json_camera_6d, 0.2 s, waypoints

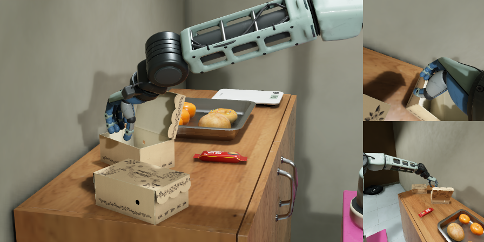R -130 22 1245, -10 92 38, -70 -34 63, 30, tips 13 18 104, 18 61 105, 3 61 105, -10 61 102, -23 63 92. Camera 462, -1 -96 -27
{"arm": {"position": [-0.130, 0.022, 1.245], "rotation": [-0.704, 0.210, -0.678, -0.703, -0.337, 0.626], "gripper": 0.030, "thumb": [0.013, 0.018, 0.104], "index": [0.018, 0.061, 0.105], "middle": [0.003, 0.061, 0.105], "ring": [-0.010, 0.061, 0.102], "little": [-0.023, 0.063, 0.092]}}

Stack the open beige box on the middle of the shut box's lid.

{"arm": {"position": [-0.105, 0.024, 1.258], "rotation": [-0.678, 0.218, -0.702, -0.728, -0.329, 0.602], "gripper": 0.030, "thumb": [0.013, 0.018, 0.104], "index": [0.018, 0.061, 0.105], "middle": [0.003, 0.061, 0.105], "ring": [-0.010, 0.061, 0.102], "little": [-0.023, 0.063, 0.092]}}
